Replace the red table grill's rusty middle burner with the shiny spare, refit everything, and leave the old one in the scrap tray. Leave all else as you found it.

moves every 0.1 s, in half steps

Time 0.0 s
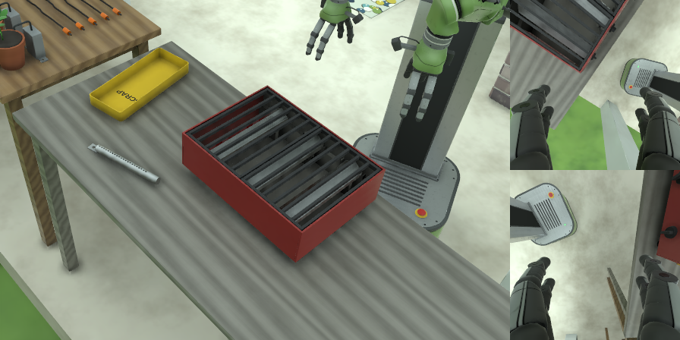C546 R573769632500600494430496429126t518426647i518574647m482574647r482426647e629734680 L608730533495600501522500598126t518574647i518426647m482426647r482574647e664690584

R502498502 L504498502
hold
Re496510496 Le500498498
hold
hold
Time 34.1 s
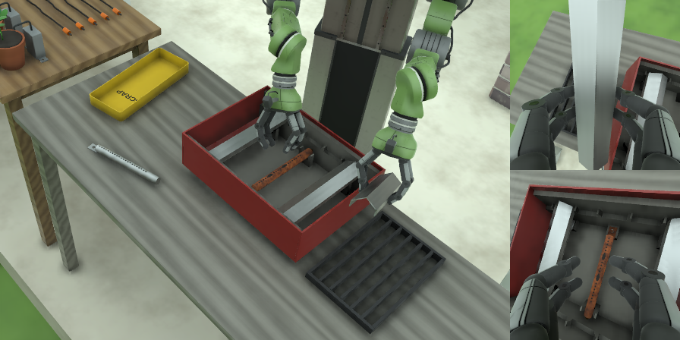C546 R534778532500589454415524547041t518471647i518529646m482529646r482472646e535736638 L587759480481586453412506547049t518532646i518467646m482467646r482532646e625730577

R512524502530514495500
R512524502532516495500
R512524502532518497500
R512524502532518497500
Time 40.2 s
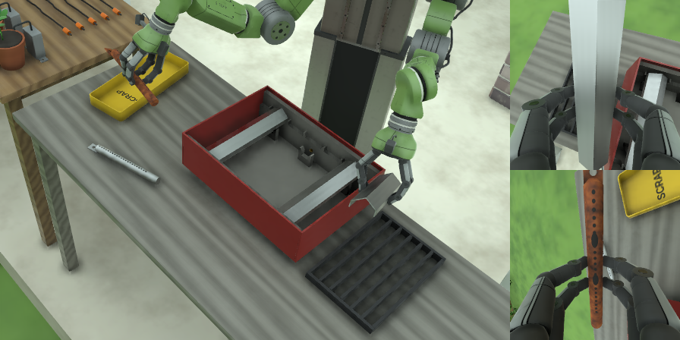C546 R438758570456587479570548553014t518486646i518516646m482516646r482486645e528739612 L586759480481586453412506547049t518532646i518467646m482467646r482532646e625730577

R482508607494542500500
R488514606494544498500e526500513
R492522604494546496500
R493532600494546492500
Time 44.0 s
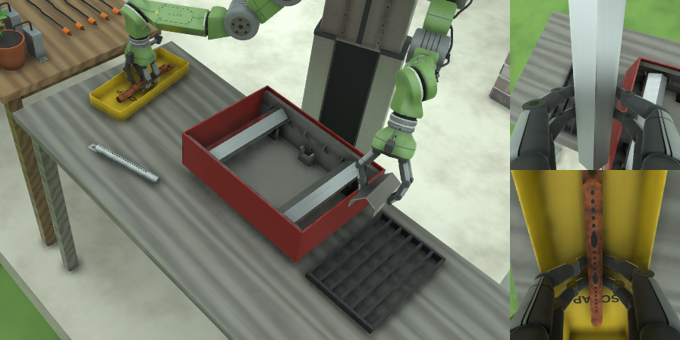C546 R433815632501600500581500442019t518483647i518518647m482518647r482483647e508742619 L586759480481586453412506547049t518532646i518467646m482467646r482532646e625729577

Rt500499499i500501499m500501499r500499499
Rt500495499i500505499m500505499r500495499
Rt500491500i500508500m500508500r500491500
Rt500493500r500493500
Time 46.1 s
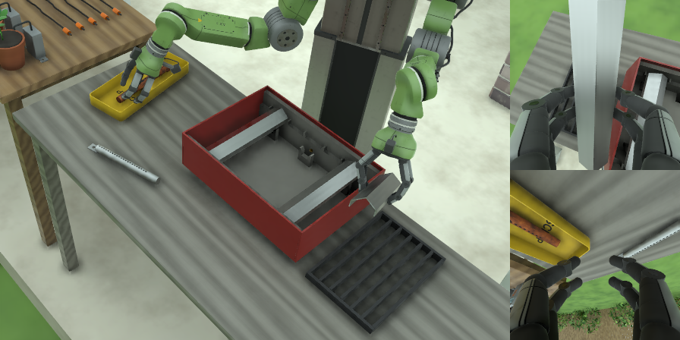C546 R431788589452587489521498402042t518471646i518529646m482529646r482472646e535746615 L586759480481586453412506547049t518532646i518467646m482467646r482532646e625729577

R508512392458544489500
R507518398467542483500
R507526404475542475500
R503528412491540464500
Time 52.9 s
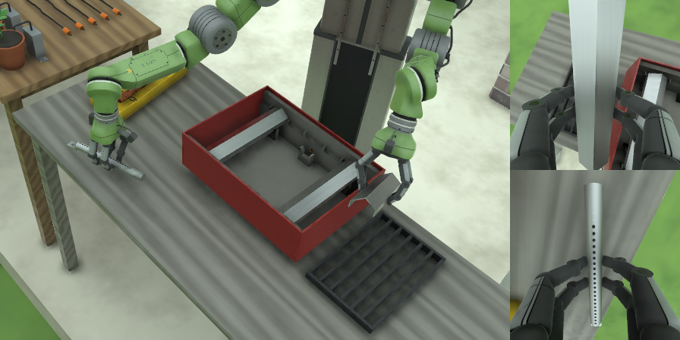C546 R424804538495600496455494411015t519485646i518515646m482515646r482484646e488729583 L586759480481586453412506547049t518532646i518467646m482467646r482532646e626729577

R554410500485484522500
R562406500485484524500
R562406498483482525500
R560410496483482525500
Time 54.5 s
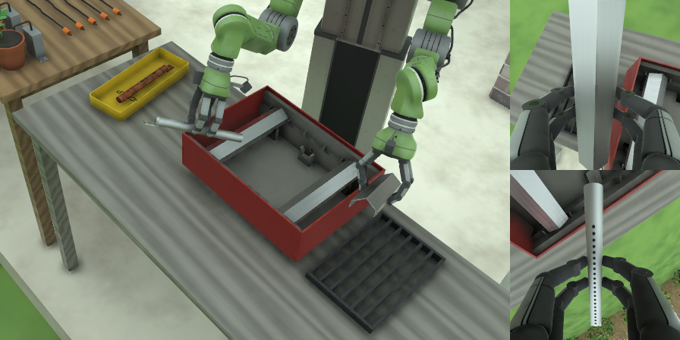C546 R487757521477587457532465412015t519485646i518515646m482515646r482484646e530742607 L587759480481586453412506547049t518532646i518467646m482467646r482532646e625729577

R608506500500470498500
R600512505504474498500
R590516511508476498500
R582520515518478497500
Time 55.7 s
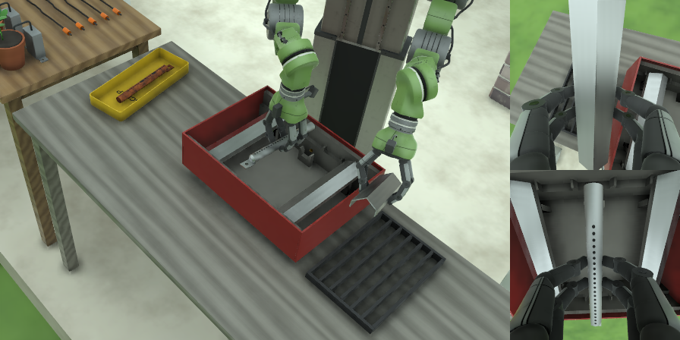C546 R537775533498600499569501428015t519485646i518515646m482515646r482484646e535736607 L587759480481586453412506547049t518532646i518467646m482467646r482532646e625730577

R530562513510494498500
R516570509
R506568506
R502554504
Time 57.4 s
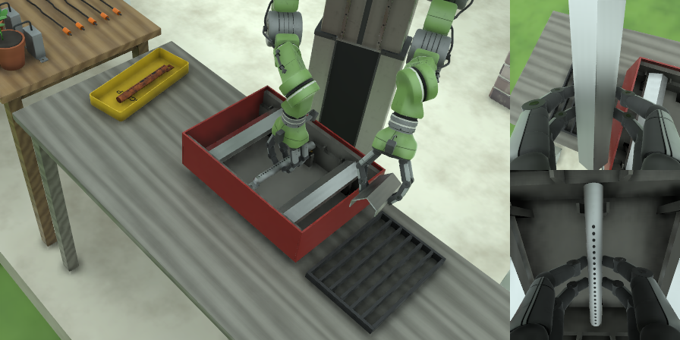C546 R540794534498600502570502429015t519485646i518515646m482515646r482484646e535742609 L587759480481586453412506547049t518532646i518467646m482467646r482532646e625730577

R492516500
R494520500
R498520502
R500520502
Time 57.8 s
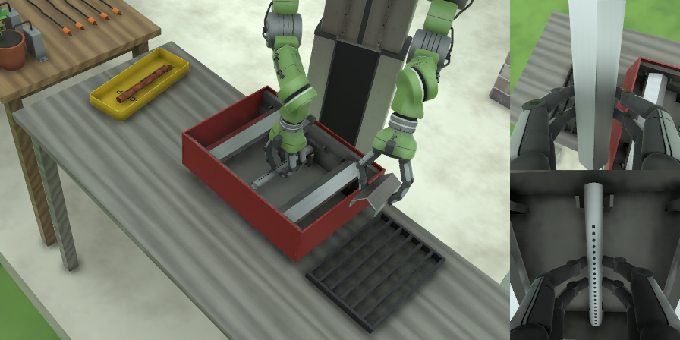C546 R538798533498600503571503429015t519485646i518515646m482515646r482484646e535743608 L587759480481586453412506547049t518532646i518467646m482467646r482532646e625730577

R502520502t500525487i500464479m500465481r500535480
R500510502t500509496i500486495m500487495r500513495
Rt500499500i500500501m500500501r500500501
Rt500499500i500501500m500501500r500499500
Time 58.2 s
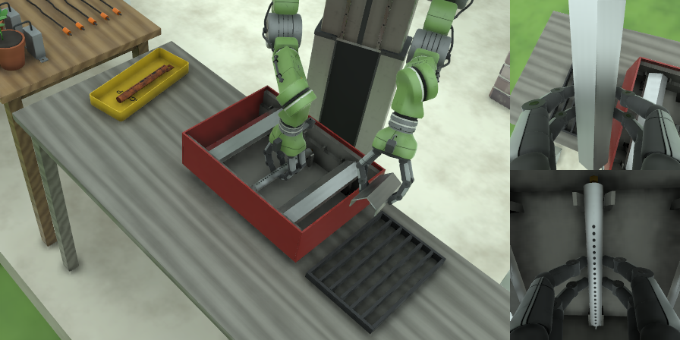C546 R539801533498600502571503429017t519483646i518517647m482516646r482483646e535744609 L587759480481586453412506547049t518532646i518467646m482467646r482532646e625730577

Rt500499500i500501500m500501500r500499500
Rt500498500i500501499m500501499r500499499
Rt500494500i500506500m500505500r500495500
Rt500489500i500512499m500512499r500489500
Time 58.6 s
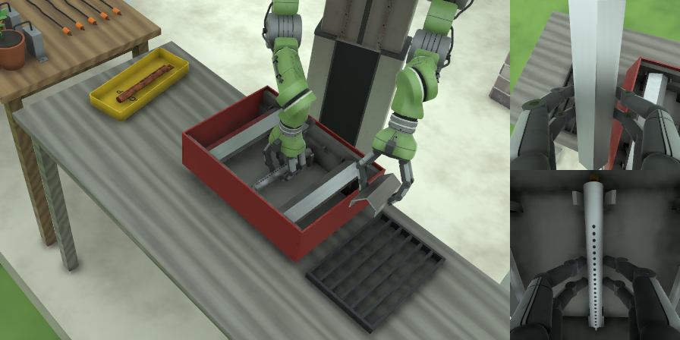C546 R538801534498600503571503429023t519480646i518519647m482519646r482481646e535744609 L587759480481586454412506547049t518532646i518467646m482467646r482532646e625730577

Rt500491500i500510500m500510500
Rr500494500
Ri500502500
hold
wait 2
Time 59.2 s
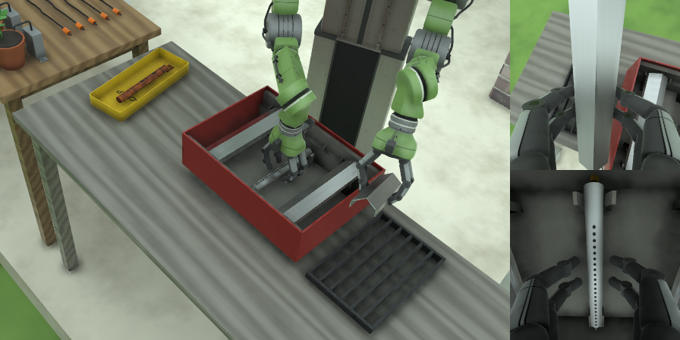C546 R539801534498600503571503429042t519471646i518529646m482529646r482472646e535744609 L587759480481586453412506547049t518532646i518467646m482467646r482532646e625730577

R500482502
R500460502
R500434502
R498414502 L500498506
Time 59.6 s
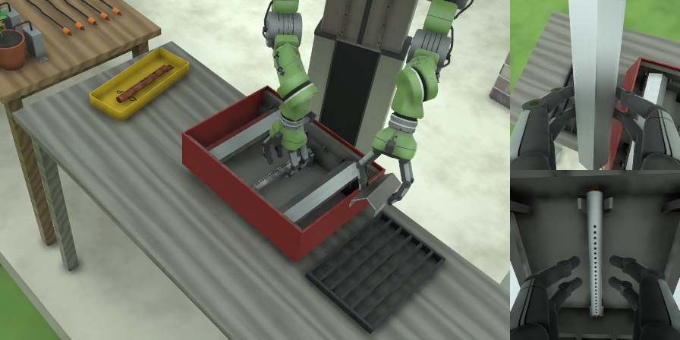C546 R538793534499600502571503429042t519471646i518529646m482529646r482472646e535742608 L587759480481586453412506547049t518532646i518467646m482467646r482532646e625730577

R484408495498500502500 L489498516502504498500
R468414489492498504500 L477496527506508496500
R451432484482494507500 L460496547512514494500
R433452480474494511500 L446498564516520493500
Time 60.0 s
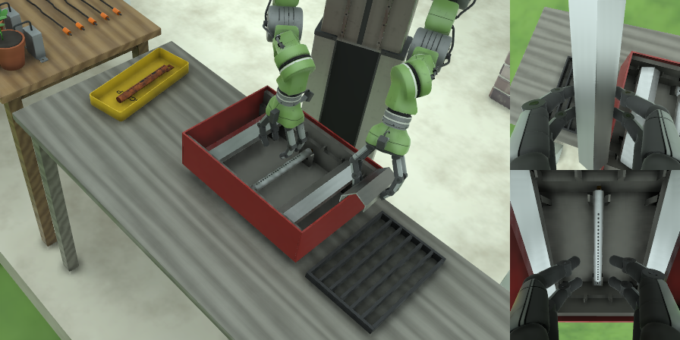C546 R532776531496600495572499431042t519471646i518529646m482529646r482472646e534737607 L582759485481589459415506553049t518532646i518467646m482467646r482532646e625729577

R419466475468492513500 L437498574518524491500
R413472473466492513500 L433502576520524489500
R413474475466492513500 L433504576520522489500
R413478477465494515500 L433506576520518491500
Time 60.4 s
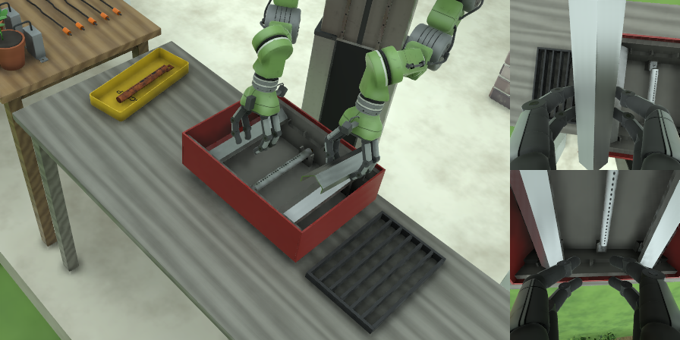C546 R516770525490596474576491435042t519471646i518529646m482529646r482472646e534741612 L570760499482595473424504565049t518532646i518467646m482467646r482532646e623725575

R413482483472496513500 L433510576516512491500
R412484491478498513500 L431514576514506490500
R406484497488502512500 L431520578514502490500
R398488505498506510500 L429522578514502490500
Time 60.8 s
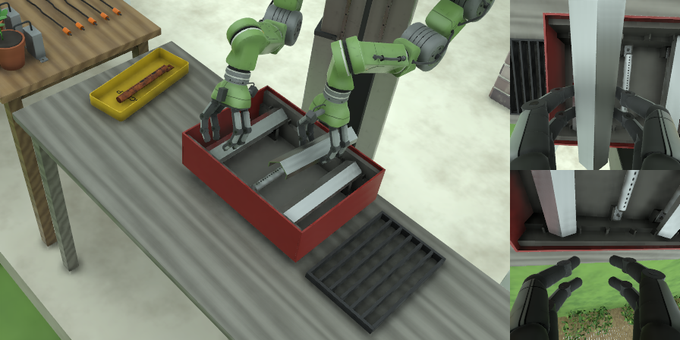C546 R497766521482588456579486440042t519471646i518529646m482529646r482472646e534742613 L555763515488598485430502571049t518532646i518467646m482467646r482532646e618724572

R393490514504510510500 L431526574512502488500
R395494522506512510500 L436532568512502490500
R399494535506512510500 L452540550510502494500
R402494545506510510500 L473548533506502496500
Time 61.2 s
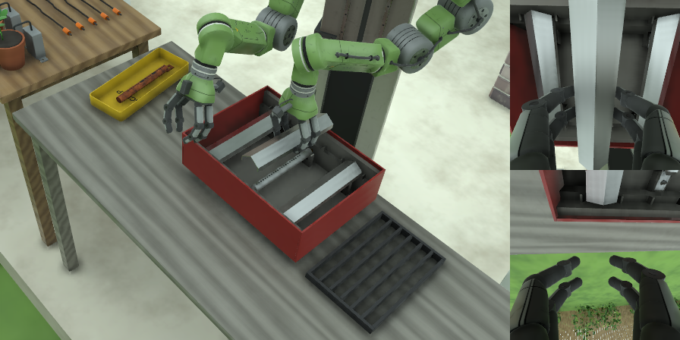C546 R471764525473588460575493434042t519471646i518529646m482529646r482472646e529742607 L540771531497600495431501572049t518532646i518467646m482467646r482532646e609724569

R410494555508510510500 L489542516
R416494565508510510500 L500532506502500502500
R422494571506510510500 L504516500
R427494576506510510500 L504506500
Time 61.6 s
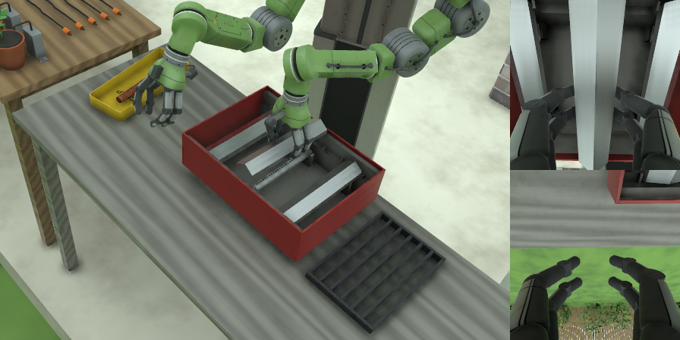C546 R451763538465587466570501429042t519471646i518529646m482529646r482472646e525741607 L538779533497600497431500572049t518532646i518467646m482467646r482532646e608727569

R433496576508510510500
R440496570506510510500
R458496551504508508500
R475496533
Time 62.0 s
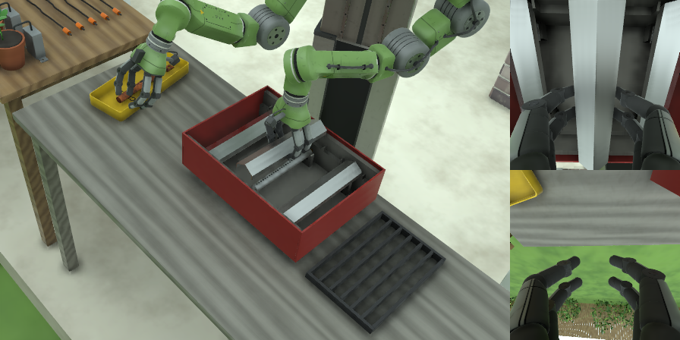C546 R438763553457586471565507425042t519471646i518529646m482529646r482472646e524741608 L538779533497600497431500572049t518532646i518467646m482467646r482532646e609727569

R489496518502502504500
R498496508502502502500
hold
hold
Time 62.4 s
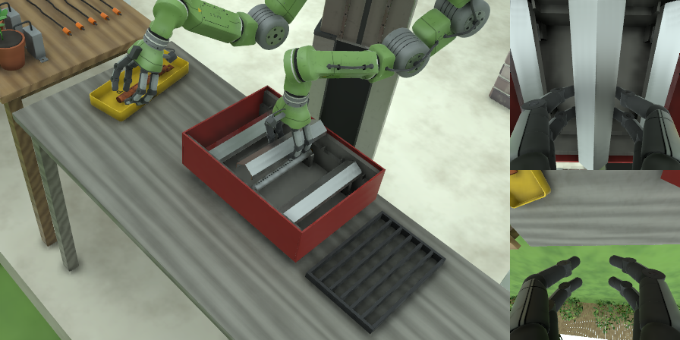C546 R436762555456586473564509424042t519471646i518529646m482529646r482472646e523741608 L538779533497600497431500572049t518532646i518467646m482467646r482532646e609727569

hold
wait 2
R506496500
hold
R504498500
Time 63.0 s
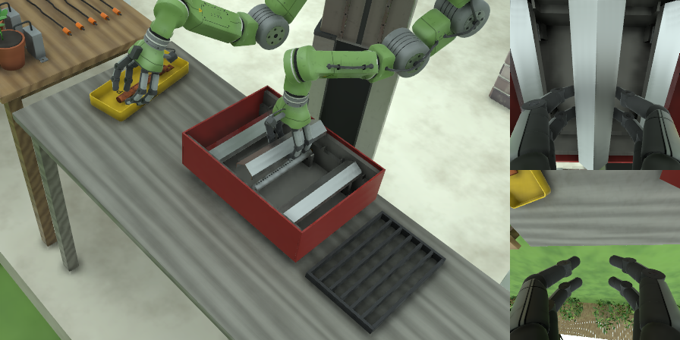C546 R436762555456586473564509424042t519471646i518529646m482529646r482472646e523741608 L538779533497600497431500572049t518532646i518467646m482467646r482532646e609727569

hold
hold
L500502500
L498508498
L500512500498498502500
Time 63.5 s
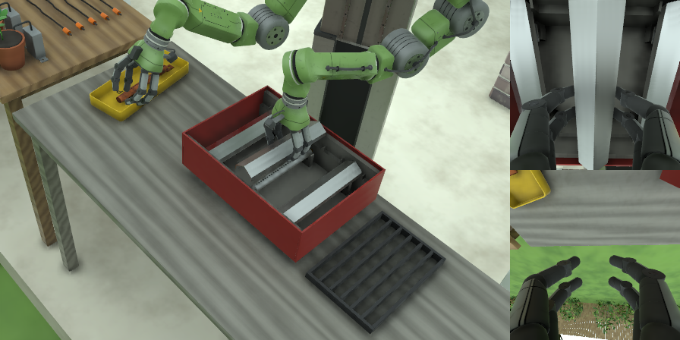C546 R436762555456586473564509424042t519471646i518529646m482529646r482472646e523741608 L538781533497600497431500572049t518532646i518467646m482467646r482532646e608728569

L502512502
L506510504
L508506504500500500500
L506508504504502496500
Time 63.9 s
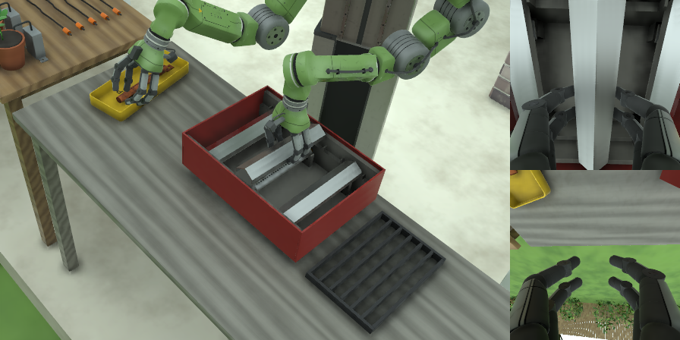C546 R436762555456586473564509424042t519471646i518529646m482529646r482472646e523741608 L538783533497600496430501572049t518532646i518467646m482467646r482532646e609729570

L502514502506502494500
L500522500504500496500t500467487m500549475r500452477
L500528498
L502528500
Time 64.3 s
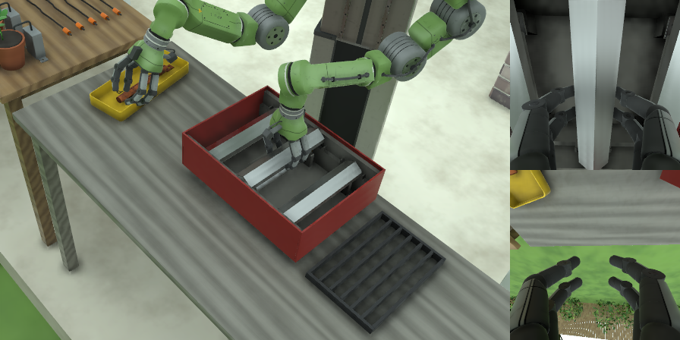C546 R436762555456586473564509424042t519471646i518529646m482529646r482472646e523741608 L538788533500600499431500572049t518532646i518467646m482467646r482532646e607730569

L502526500
L504520502
L504516502t500474492i500539485m500539485r500462486
L502508502500500500500t500491498i500514497m500514497r500486497
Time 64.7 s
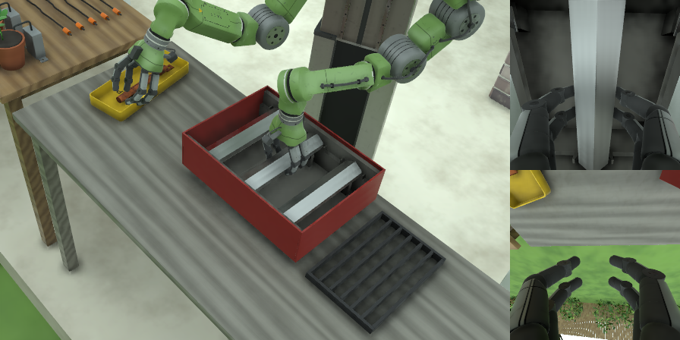C546 R436762555456586473564509424042t519471646i518529646m482529646r482472646e523741608 L538793533500600499431500572049t518532646i518467646m482467646r482532646e607731569

Lt500501500i500500501m500500501r500500501
Lt500501500i500499500m500499500r500501500
Lt500501500i500499500m500499500r500501500
Lt500502500i500498500m500499500r500501500
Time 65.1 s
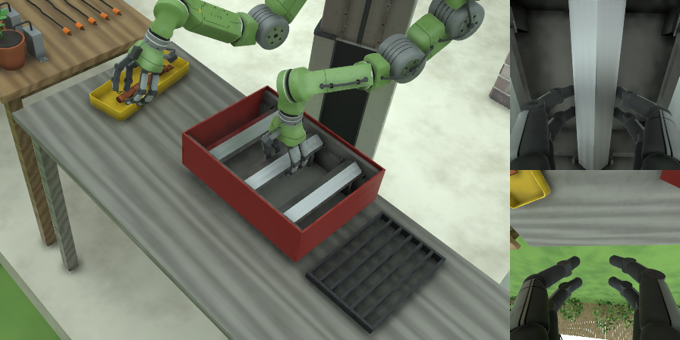C546 R436762555456586473564509424042t519471646i518529646m482529646r482472646e523741608 L538793533500600499431501572055t518535646i518464647m482465646r482535646e607731569

Lt500505500i500495500m500495500r500505500
Lt500511500i500490500m500489500r500512500
Lt500509500i500492500m500491500r500510500
Lt500505500r500506500
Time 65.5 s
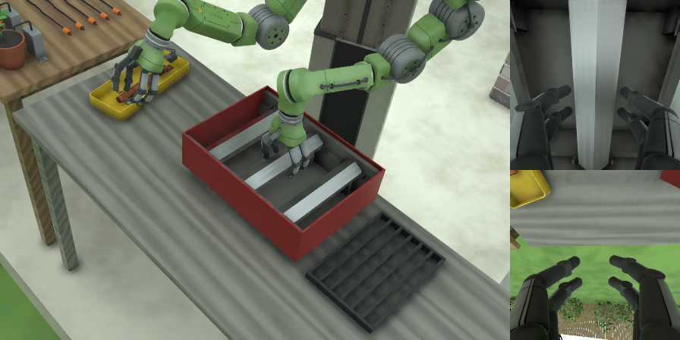C546 R436762555456586473564509424042t519471646i518529646m482529646r482472646e523741608 L538794533500600499431501572073t518545646i518456647m482456647r482545647e607731569

Lr500501500
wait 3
L504482500
L504460500t500503500i500497500m500497500r500502500
L502434502t500504500i500495500m500496500r500504500
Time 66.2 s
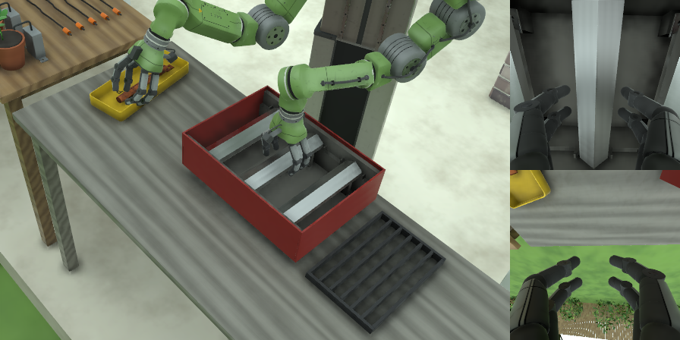C546 R436762555456586473564509424042t519471646i518529646m482529646r482472646e523741608 L538791533500600499431500572074t518545646i518455647m482455647r482545647e607730569

L506418498m500496500
L527424475494498502500
L550444450488496506500
L566464432484496507500
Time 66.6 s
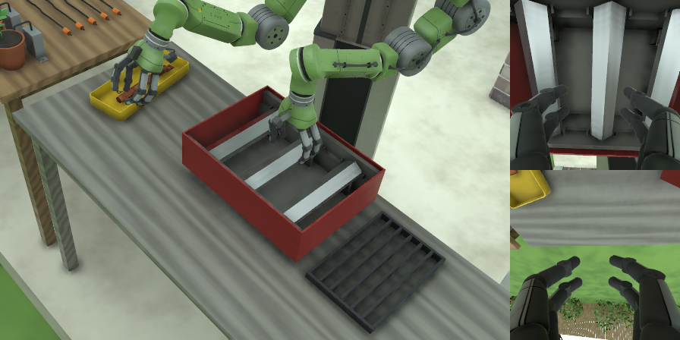C546 R436762555456586473564509424042t519471646i518529646m482529646r482472646e523741608 L543775528497600495430502571082t518549646i518451647m482451647r482549647e611726569

L575478424480496507500
L575486422480496507500
Re500502500 L575488422480496507500e537500517
L575486422480494507500
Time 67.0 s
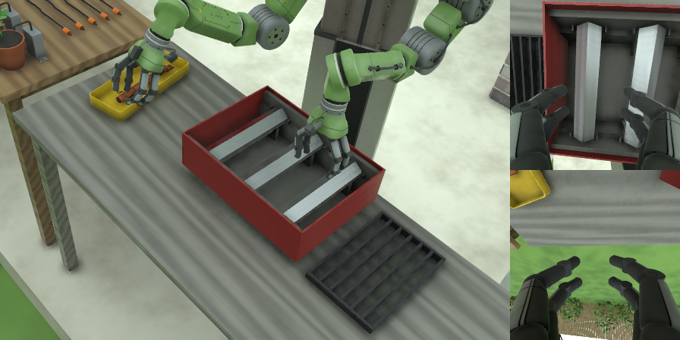C546 R437762555456586473564509424042t519471646i518529646m482529646r482472646e523741608 L558771511491598481427507568082t518549646i518451647m482451647r482549647e620727573

L575486422478494507500
L575486422478494507500
L575486422480496507500
L575494422478496507500
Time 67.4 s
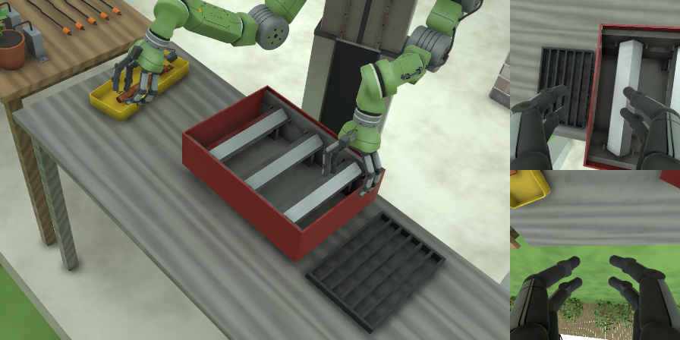C546 R436762555456586473564509424042t519471646i518529646m482529646r482472646e523741608 L574768494486593467424512564082t518549646i518451647m482451647r482549647e625728576

L573504424478494507500
L564518434
L554530444498498500500
L544544453512502494500
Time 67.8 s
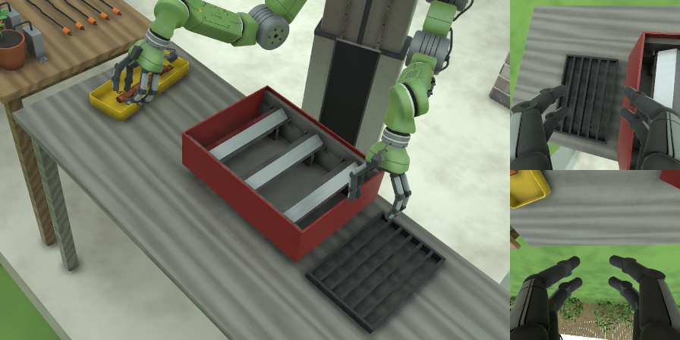C546 R436762555456586473564509424042t519471646i518529646m482529646r482472646e523741608 L587771479484590459422515561082t518549646i518451647m482451647r482549647e625731575

L535554463524506489500
L529566471531508485500
L523572477533508485500
L521576481533508485500
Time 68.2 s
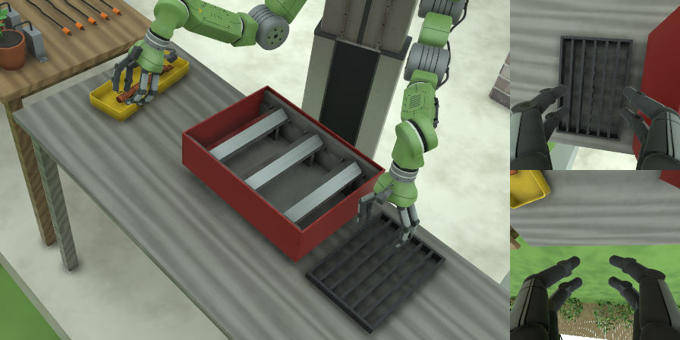C546 R436762555456586473564509424042t519471646i518529646m482529646r482472646e523741608 L594785472491597479427508568082t518549646i518451647m482451647r482549647e621729559

L521578483530506487500
L518574487524504489500
L512566490518504491500
L506550496
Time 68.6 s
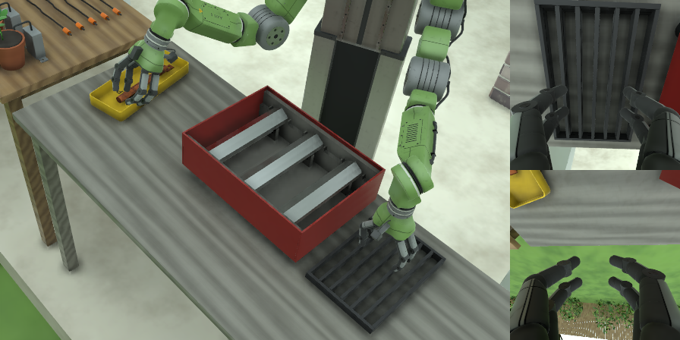C546 R437762555456586473564509424042t519471646i518529646m482529646r482472646e523741608 L597800470499600498430501571082t518549646i518451647m482451647r482549647e617728544

L502534500
L502518502500500500500
L502506502
hold
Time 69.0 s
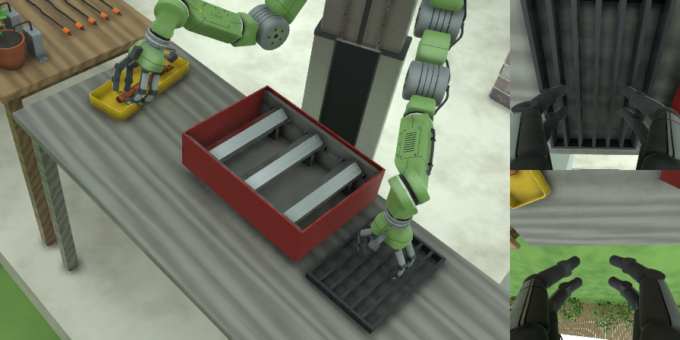C546 R437762555456586473564509424042t519471646i518529646m482529646r482472646e523741608 L598807469500600501430500572082t518549646i518451647m482451647r482549647e617729542

hold
hold
L500508502
L500518502
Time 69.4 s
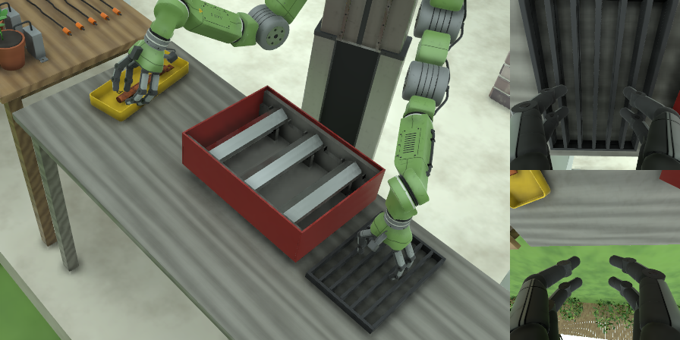C546 R436762555456586473564509424042t519471646i518529646m482529646r482472646e523741608 L598808469500600500430500572082t518549646i518451647m482451647r482549647e617729542

L500524502498502500500
L500526502
L500524502
L500518502
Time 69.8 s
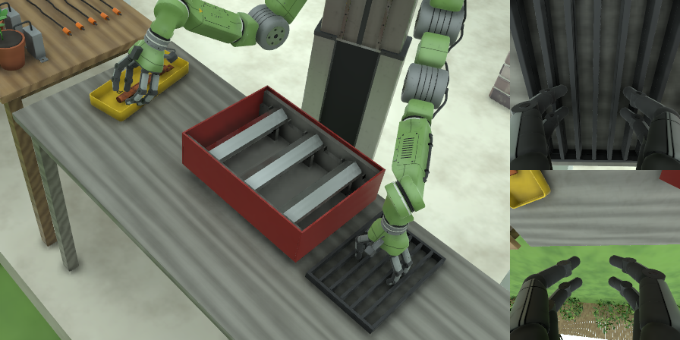C546 R436762555456586473564509424042t519471646i518529646m482529646r482472646e523741608 L598813469500600500431500572082t518549646i518451647m482451647r482549647e616730542

L500510502
L502504502
L502500502
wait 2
Lt500496500i500503500m500503500r500497500
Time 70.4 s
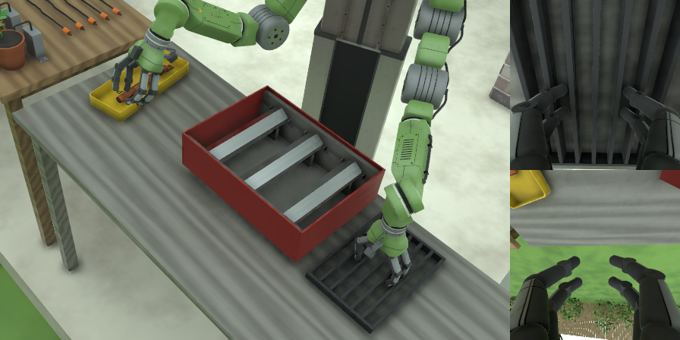C546 R437762555456586473564509424042t519471646i518529646m482529646r482472646e523741608 L598815469500600500431500572082t518549646i518451647m482451647r482549647e616731541

Lt500494500i500505500m500505500r500495500
Lm500505500
Lt500497500i500505500m500505500r500495500
Lt500502500i500505500m500505500r500495500
Li500505500m500505500r500495500
Lt500492500i500511499m500511499r500489499
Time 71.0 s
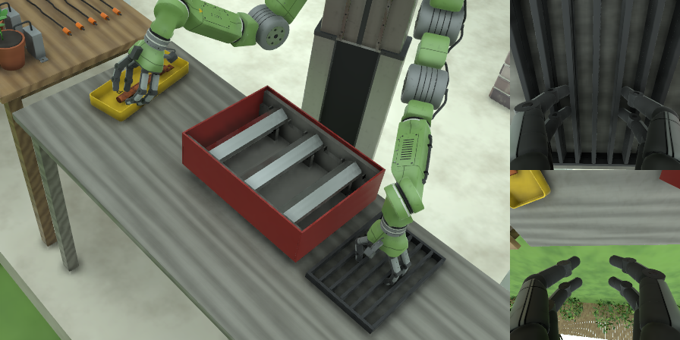C546 R436762555456586473564509424042t519471646i518529646m482529646r482472646e523741608 L598815469500600500431500572073t518545646i518456647m482457647r482544647e616731541

Lt500477497i500531494m500531494r500469494
Lt500464491i500548484m500548484r500451484
Lt500462489i500552480m500552480r500447480
L502496502t500463489
L502482502
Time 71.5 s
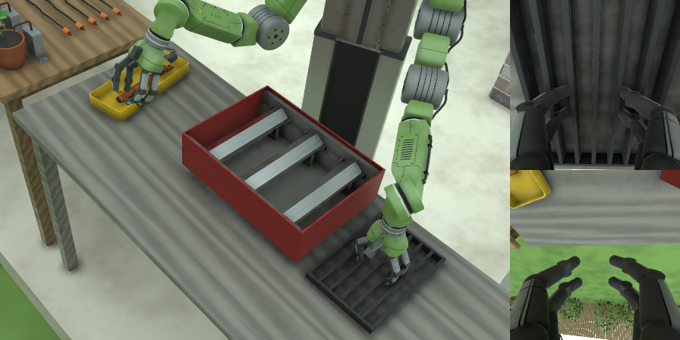C546 R436762555456586473564509424042t519471646i518529646m482529646r482472646e523741608 L598815469500600500431500572067t519541646i518458646m482458646r482541646e616731541

L502464502
L500436498498500502500r500449480
L498416498
L498388500
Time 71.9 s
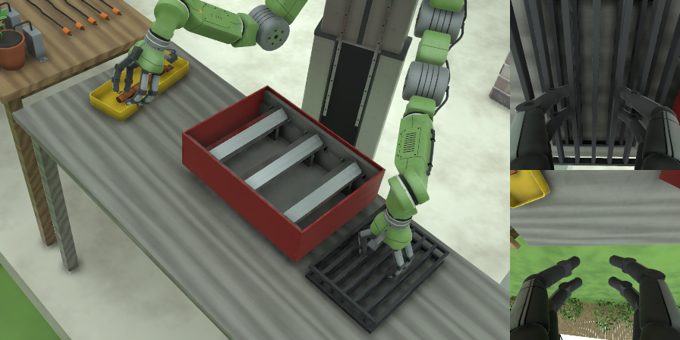C546 R437762554456586473564509424042t519471646i518529646m482529646r482472646e524741608 L598808469500600500431500572067t518541646i518458646m482458646r482541647e617729544

L498376500
L498372498
L496380504
L479388517
